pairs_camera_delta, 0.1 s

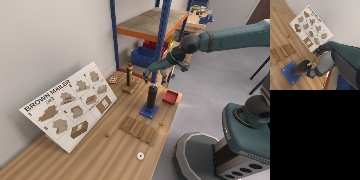R 102 -43 634, -3 72 69, -98 -17 14, 65, tips 15 7 124, 24 87 126, 6 87 125. Base. Camera 1440, 3 -72 -70

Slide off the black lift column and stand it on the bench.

position x=+0 y=+24 z=+29 rotation rx=+0.3 ry=-0.1 rz=-0.2 grip=+1 thumb thumb_x=+0 thumb_y=+0 thumb_z=+0 index index_x=+0 index_y=+0 index_z=+0 middle middle_x=+0 middle_y=+0 middle_z=+0 | base forward=+0 left=+0 turn_left=+0.0
